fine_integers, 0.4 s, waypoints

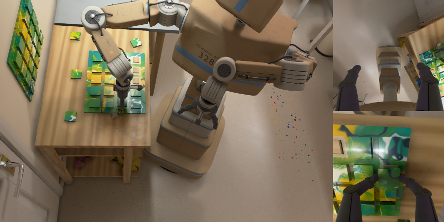R 285 -355 44, 0 0 -100, 91 42 0, 45, tips 0 -30 146, 0 31 146. L 346 -3 296, 0 0 -100, 0 -100 0, 126, tips 0 75 146, 0 -74 147. Base. Camera 892 -63 1328, -45 -6 -89, -38 92 14
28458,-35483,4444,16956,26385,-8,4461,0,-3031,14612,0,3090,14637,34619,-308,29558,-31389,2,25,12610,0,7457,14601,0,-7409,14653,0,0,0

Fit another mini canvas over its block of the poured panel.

28440,-35455,3736,16948,26392,54,2990,0,-1967,14335,0,1386,14237,34624,-296,29539,-31400,3,50,12610,0,7458,14600,0,-7409,14653,4,2,1
